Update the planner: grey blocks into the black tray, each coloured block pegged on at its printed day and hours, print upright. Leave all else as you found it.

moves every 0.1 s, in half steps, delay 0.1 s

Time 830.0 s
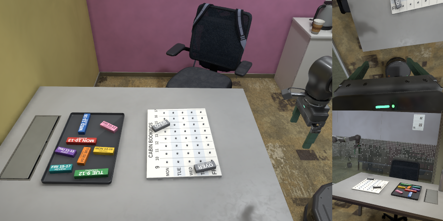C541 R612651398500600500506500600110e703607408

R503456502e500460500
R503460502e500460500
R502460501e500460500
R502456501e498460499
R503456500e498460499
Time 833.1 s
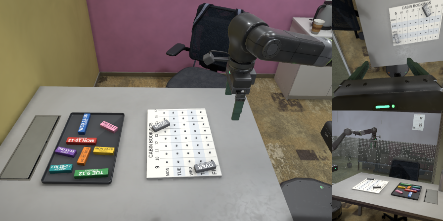C541 R544626399500600500503500600110e631579413

B571498505
B571498505
B570498504
B568498505
B566499505
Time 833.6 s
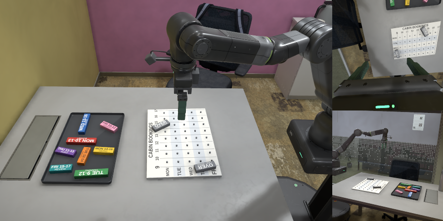C541 R505626399500600500501500600110e593579414

B564499504
B561499504
B556498504
B551498504
B547499503
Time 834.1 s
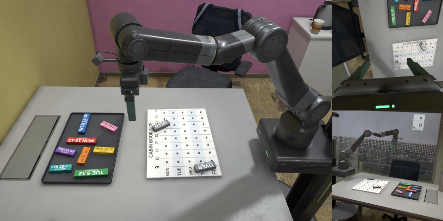C541 R472626399500600500499500600110e561579415

B542499503
B536499502
B530499502
B524500502
B517500501
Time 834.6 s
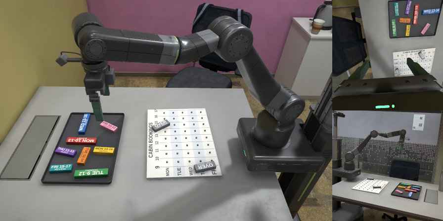C541 R452625398500600500499500600110e542578415

B510500501
B504499500
hold
hold
hold
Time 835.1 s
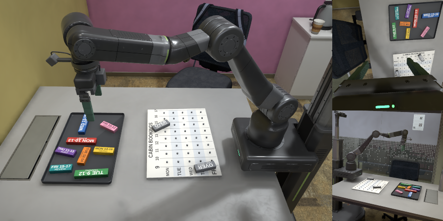C541 R449625398500600500498500600110e539579416

hold
R499512504500500500460
R494528508500500500460
R486552512500498500460
R481576516
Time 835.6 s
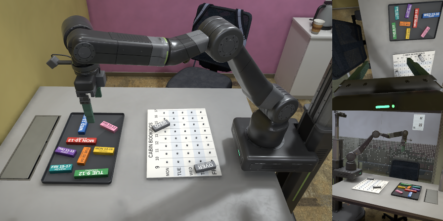C541 R447630399500600500498500600101e538580416

R476598519500500500460
R474608521499498502476
R473610522
R472610524
R470612523500498500500
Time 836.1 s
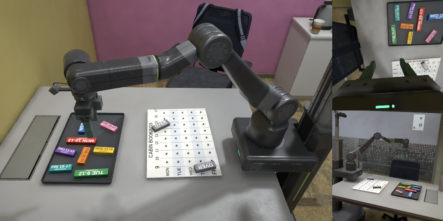C541 R440659404500600500497500600049e530588417

R472614521
R472612521
R472612521500498503500
R470612523
R470612523500498500500
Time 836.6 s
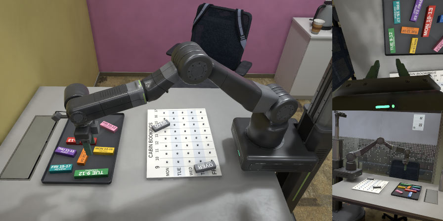C541 R431691410500600500495500600046e518604418

R473608522500498500500
R476600519
R482580514499498502500
R490562510
R496536505
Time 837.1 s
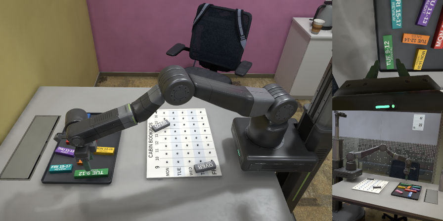C541 R425718415500600500493500600046e509623419

R502514501
R503502500
hold
hold
hold
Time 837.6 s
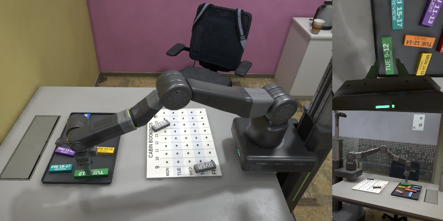C541 R424721415500600500493500600046e509624419

hold
hold
R503496502
hold
R503496502
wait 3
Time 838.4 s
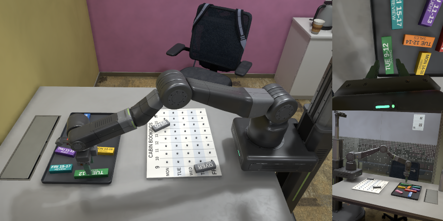C541 R424721415500600500493500600046e509624419

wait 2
R502510501
R500522503
R500534503
R500542503
R503542502
R502532501
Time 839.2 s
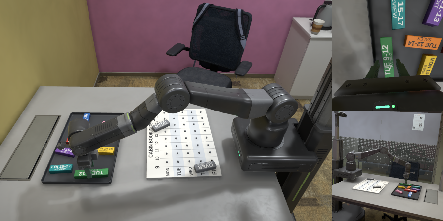C541 R424730416500600500493500600046e507630419

R502518501
R502508501500500500475
R502502501
R502502501
hold
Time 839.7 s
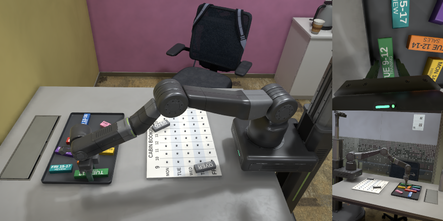C541 R424734416500600500493500600046e507632418

hold
hold
hold
hold
R503486500
R503470500
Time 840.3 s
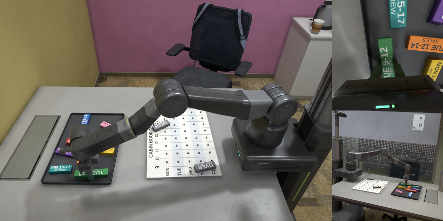C541 R424733416500600500493500600031e507632418

R504446501
R511430506500504500500
R534430511500516500500
R563440519500530500500
R590462527500544500500
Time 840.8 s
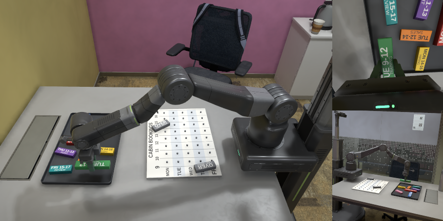C541 R431717418500600500505500600031e513613420

R607484530500552500500
R615498533501556498500
R618500536501558498500
R619500534500558500500
R618498533500558500500
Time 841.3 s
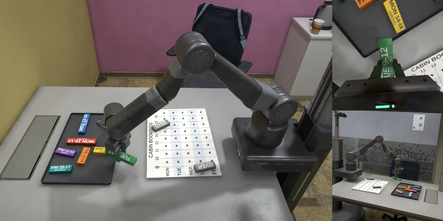C541 R462716427499600500556501583031e526590424

R618498533500558497500
R619498534500558497500
R618498536500556500500
R616500535500556500500
R615500533501556498500
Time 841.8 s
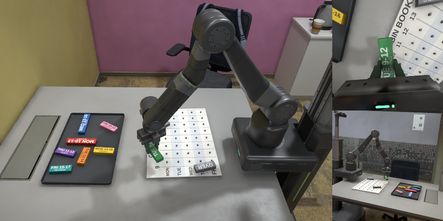C541 R495716436499600500591501542031e539576428

R609502531501554498500
R594514525500546500500
R573530519500536500500
R543540512498522499500
R518540506
